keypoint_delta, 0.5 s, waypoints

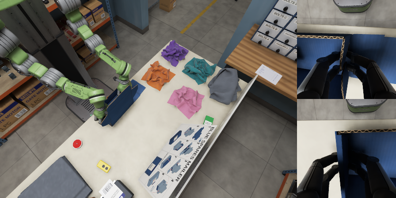R -301 979 357, -9 99 -12, 60 16 78, 3, tips 18 -11 144, 18 9 143, -18 9 143, -18 -10 144. L -181 987 521, -10 98 -19, 60 21 77, 0, tips 18 5 145, 18 -8 146, -18 -7 144, -18 6 143. Base. Camera 1806, -2 89 45, 100 2 0

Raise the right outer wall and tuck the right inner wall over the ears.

R517514522471483464465489455t500515491i500481491m500481491r500525486 L500502500t500480488i500529483m500525485r500477487 B500500500
